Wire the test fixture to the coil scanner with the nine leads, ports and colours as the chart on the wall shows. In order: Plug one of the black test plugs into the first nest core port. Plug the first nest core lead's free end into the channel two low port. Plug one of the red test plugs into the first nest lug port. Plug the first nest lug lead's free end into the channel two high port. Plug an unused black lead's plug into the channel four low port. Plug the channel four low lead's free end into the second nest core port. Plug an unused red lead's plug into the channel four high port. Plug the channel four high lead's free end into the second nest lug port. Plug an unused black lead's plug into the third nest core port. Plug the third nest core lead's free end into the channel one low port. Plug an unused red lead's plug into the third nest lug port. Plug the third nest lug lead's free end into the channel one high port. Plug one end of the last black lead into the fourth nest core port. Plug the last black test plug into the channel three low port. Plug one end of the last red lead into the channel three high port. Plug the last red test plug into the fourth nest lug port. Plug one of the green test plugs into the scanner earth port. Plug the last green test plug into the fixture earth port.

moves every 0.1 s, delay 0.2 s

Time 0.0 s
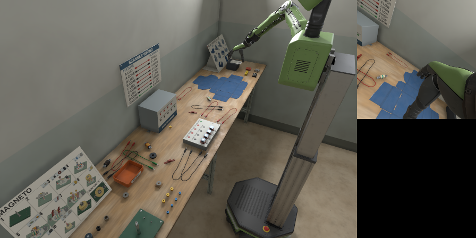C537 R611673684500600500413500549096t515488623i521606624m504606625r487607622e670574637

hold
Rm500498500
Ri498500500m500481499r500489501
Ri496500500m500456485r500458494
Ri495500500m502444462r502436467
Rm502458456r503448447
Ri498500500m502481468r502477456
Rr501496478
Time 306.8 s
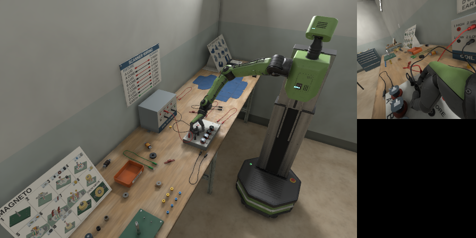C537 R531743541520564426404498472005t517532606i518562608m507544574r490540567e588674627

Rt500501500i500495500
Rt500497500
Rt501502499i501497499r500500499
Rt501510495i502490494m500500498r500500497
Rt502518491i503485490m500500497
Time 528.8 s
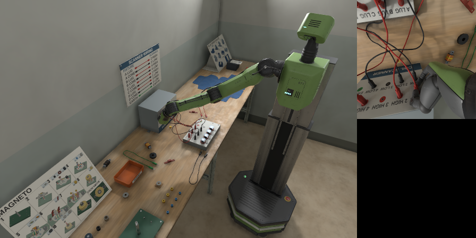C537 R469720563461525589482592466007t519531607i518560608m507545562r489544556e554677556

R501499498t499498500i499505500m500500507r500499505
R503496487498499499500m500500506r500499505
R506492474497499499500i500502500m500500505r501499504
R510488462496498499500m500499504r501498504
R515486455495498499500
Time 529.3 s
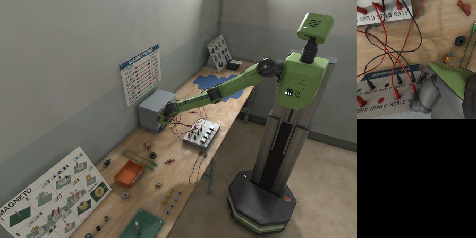C537 R471718557461527588483592464013t518527606i517567608m507544572r490541563e555678554

R520484452494498499500
R523484453494498498500
R525484455494499498500m500500501
R526484459493500500500
R523483467491503505500
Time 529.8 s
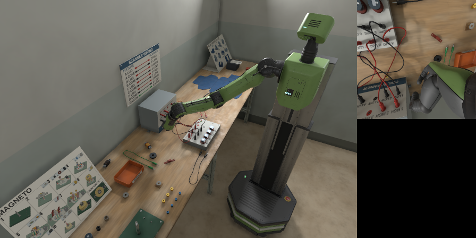C537 R482711531458538582487587453013t518527606i517567608m507543574r490540566e557681546

R517482477490507508500
R510485490490510510500
R505490499491511512500
R504493505491512512500
R504494506491512511500
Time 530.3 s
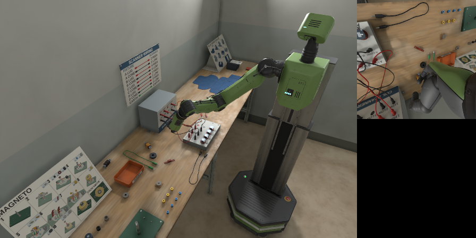C537 R490703521461546580467574441013t518527607i517567608m507543574r490540566e559684546

R506496507491512511500
R507498508491513511500
R508499508491513510500
R509500508491512510500
R511501508490512510500
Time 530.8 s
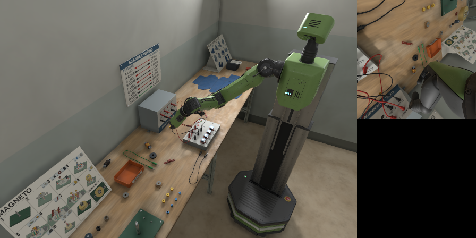C537 R494701525470553579440554441013t518527607i517567608m507543574r490540566e561685555

R512502508490513510500
R513502508490513510500
R513503508490512509500
R513503508489512509500
R514503507488512509500
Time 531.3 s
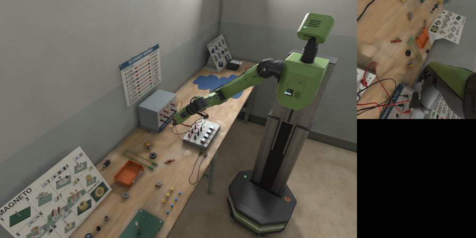C537 R500703529477563574419530450013t518527607i517567608m507543574r490540566e563685566

R515503506488511509500
R516503506488510509500
R514502505489509508500
R513502504490508506500
R510502503492506504500
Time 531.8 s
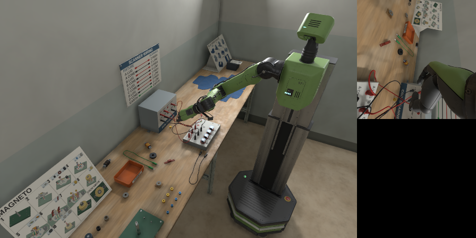C537 R508705532479575563407505464013t518527607i517567608m507543574r490540566e566682578

R508502502494505503500
hold
hold
hold
R500497499e500497500
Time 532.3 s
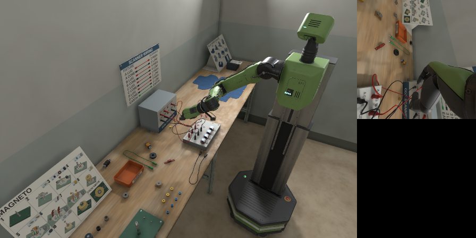C537 R512706533480579558405497470013t518527607i517567608m507543574r490540566e567681581

R501491500e500490500
R501483500e500482501
R500477500e499478500
R500475500e499477500
R500478500e500477501
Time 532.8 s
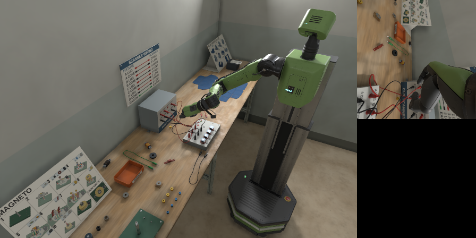C537 R512699533480579558405498470013t518527607i517567608m507543574r490540566e567674581

R500484500e501482501
R500492501
R500498500
hold
hold
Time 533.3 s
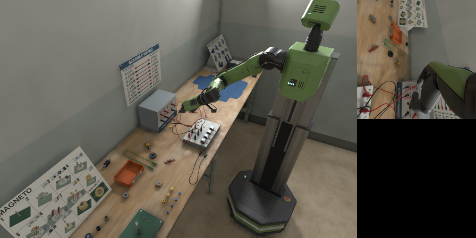C537 R512692533480579558405498470013t518527607i517567608m507543574r490540566e567667581

hold
hold
B500500509
B500500525
B500500543
R500500498 B500500555
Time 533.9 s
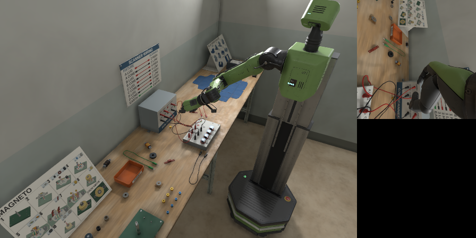C537 R512692530479579557405498469013t518527607i517567608m507543574r490540566e566667578

B500500562
R501499499 B500500561
B500500552
B500500538
R500500501 B500500520
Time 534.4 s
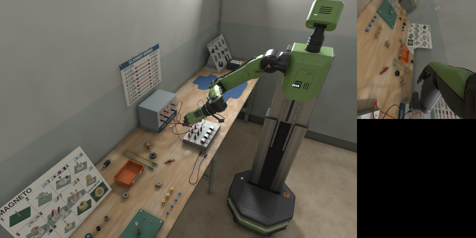C537 R516692497468579552414498449013t518527607i517567608m507543574r490540566e558667555

B503500506
B512500499
B523500499
B535500499
B545500500
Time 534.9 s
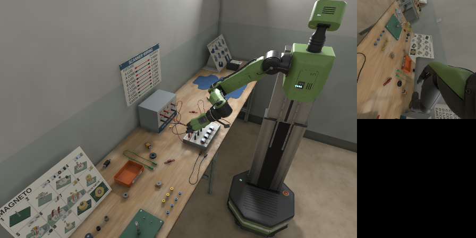C537 R517691487465579550417497445013t518527607i517567608m507543574r490540566e556667547

R499501497 B552500500
B559500501
B563500501
B565500501
B565500500
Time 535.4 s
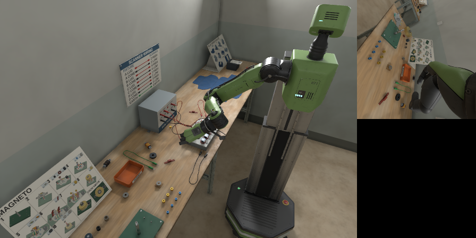C537 R507692461465579550417497445013t518527607i517567608m507543574r490540566e545667519

B563500500
B558500500
B551500501
B543500500
B534500500
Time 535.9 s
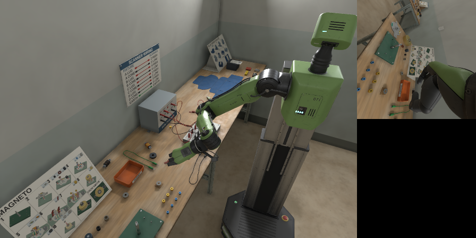C537 R495692429465579550417498445013t518527607i517567608m507543574r490540566e534667489

B523500500
B511500500
hold
hold
hold
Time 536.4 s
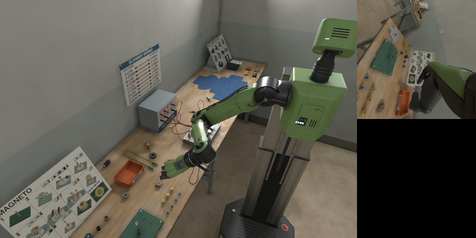C537 R490692416465579550417498445013t518527607i517567608m507543574r490540566e530667478

hold
hold
hold
hold
R506510507499502499500
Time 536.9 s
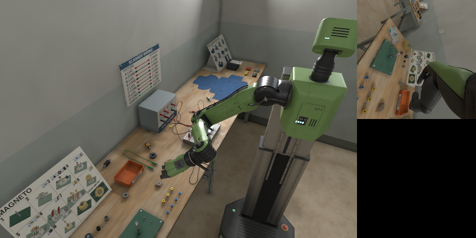C537 R490692416465579550417498445013t518527607i517567608m507543574r490540566e530667479

R511523513498505497500
R515532519498508496500
R519536524497510495500
R521538528497511496500
R522537531497511496500
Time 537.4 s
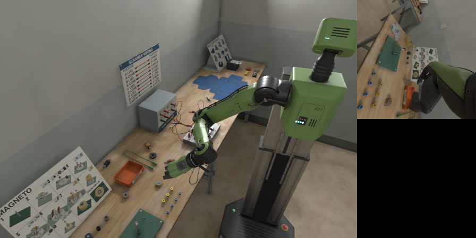C537 R496702423473582551412500452013t518527607i517567608m507543574r490540566e534669486

R523534532498512496500
R524532534499512496500
R525530536499513497500
R525527538499513498500
R524524539500513498500
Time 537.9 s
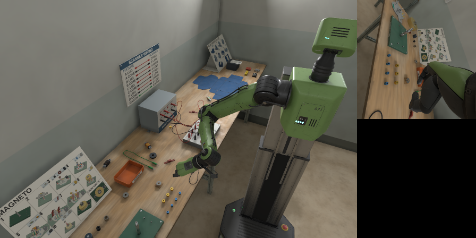C537 R508722441490585551404505473013t518527607i517567608m507543574r490540566e542669499

R525522541501514499500
R525519543502514499500
R525515544503514500500
R524511545504514501500
R524508546505514502500
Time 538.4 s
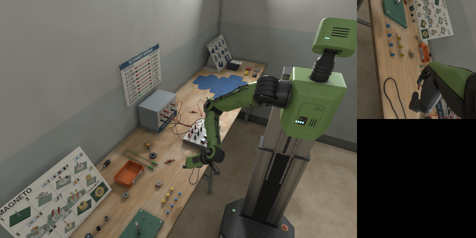C537 R522734464505585553400507498013t518527607i517567608m507543574r490540566e550666511

R523505546506514503500
R522502547507514504500
R521501545509514504500
R518502542510514503500
R513509531509512502500
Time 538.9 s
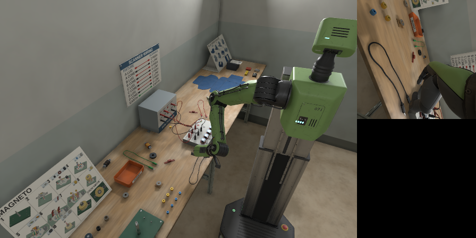C537 R535736490515580559403500525013t518527607i517567608m507543574r490540566e557661521

R508516520508511500500
R505518511506509499500
R503517505504507498500
R501510501
R501503500501501499500
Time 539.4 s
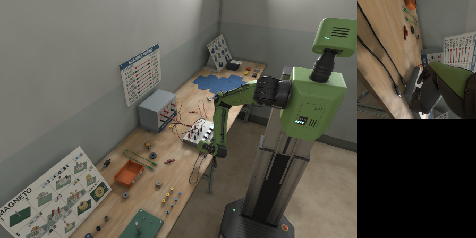C537 R541743504527571565411493544013t518527607i517567608m507543574r490540566e564667519

hold
hold
R500508498500501498500
R501516497501503497500
R503519497500504497500
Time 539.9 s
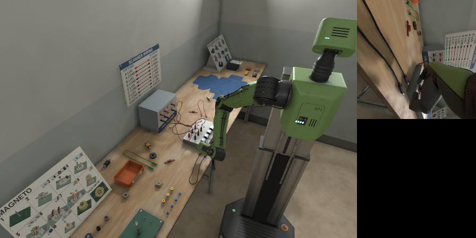C537 R541745504530569566411494546013t518527607i517567608m507543574r490540566e565669518

R504518497499503498500
R504514497498502499500
R504509498497502500500
R503505499
hold
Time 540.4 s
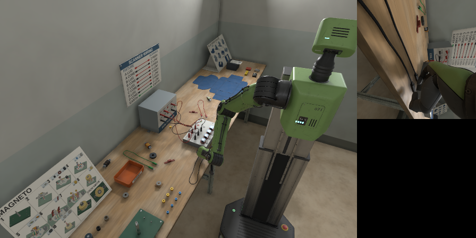C537 R543754502536569563414499551013t518527607i517567608m507543574r490540566e568675513

hold
hold
R500501499
R501503499
R502504499499501500500
R502504499
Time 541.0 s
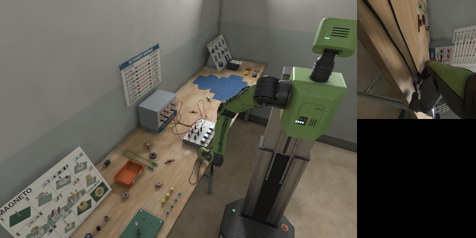C537 R543755502537570562414499552013t518527607i517567608m507543574r490540566e569675513

R500505500499501500500
R500505500
R500500500500500500500
hold
hold
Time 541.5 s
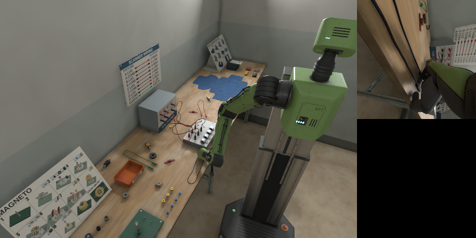C537 R544756501537570561415499553012t517528606i517567607m507543574r490540566e569676513

hold
hold
hold
Rt501504500i500495500
hold
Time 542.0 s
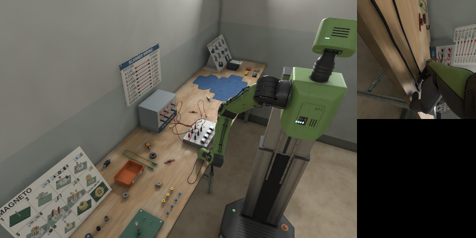C537 R544756501537570561415499553013t517528606i517567608m507543574r490540566e569676513

Rt501504500
Ri501495500
Rt500502500i500495500
hold
Rt500503500i500495500
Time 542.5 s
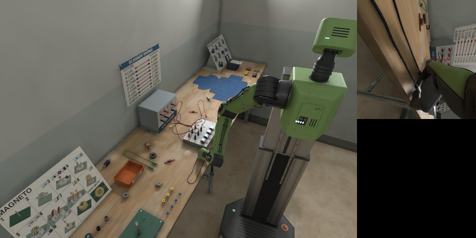C537 R544756501537570561415499553006t517532606i518562608m507543574r490540566e569676513

Rt500503500
Rt500503500i500495500
Rt501501499i501497498
Rt501508495i502490494m500500497r500501498
Rt502515491i503484489r500500497
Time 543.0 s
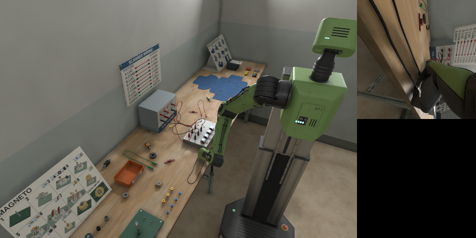C537 R544756501537570561415499553002t517534606i518559608m507543574r490540566e569676513

Rt502517490i504483489m500500497
Ri504482489m500500497r500500497
R500499499500499499500m500500497r500500497
R500487499501496499500t502517490m500500497
R499475499501493498500t502516491i504484489m500500497r500500497
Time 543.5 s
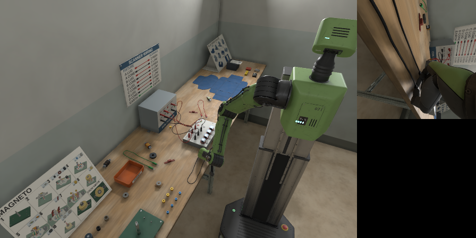C537 R544756501537570561415499553000t518535606i518558608m507544570r490540562e569676513

R499475497501489494500t501512493i503487492m500500497
R499480496501486490500t501508495i502490494m500500497r500501497
R499486495501485488500t501507496i502491495m500500497
R499490494501485488500m500500497
R499492494501486488500t500508496m500501498r499501499
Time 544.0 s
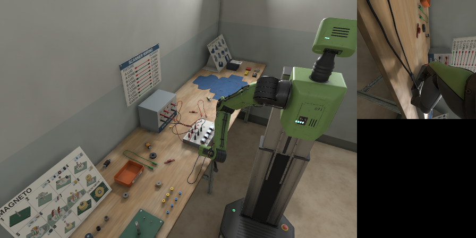C537 R543745500532566568407508536001t518535606i518557608m507544565r490541558e565669518

R499492494501485488500
R499491494501485489500
R499491494502485489500r500501499
R500491494502485489500
R500490494501485489500
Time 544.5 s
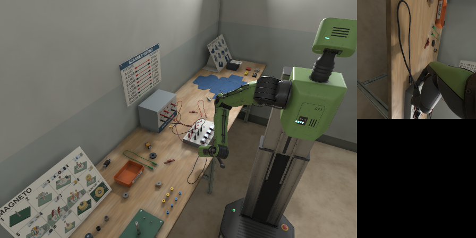C537 R542740497525557578405529509001t518535606i519557608m507545563r489542556e562665520

R500490493501484490500
R500491492502484490500
R500491491501484490500
R500491490501484491500
R500491489501484491500
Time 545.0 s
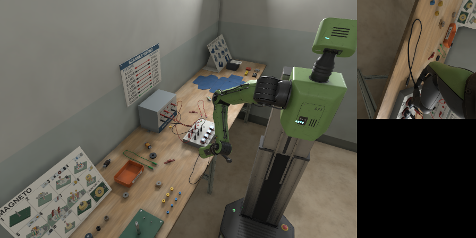C537 R542735494511551585414548483001t518535606i519557608m507545563r490543556e559661522

R500491488500483491500
R500491487499483492500
R500491485498483493500
R500491484498483493500
R499492482497482494500
